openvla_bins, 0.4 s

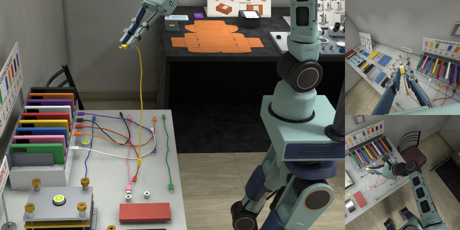R -124 -218 1379, -56 81 -16, -73 -39 56, 15. Base. Camera 1041, 4 -85 -53

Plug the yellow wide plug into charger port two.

125 107 153 127 136 131 0 128 128 128
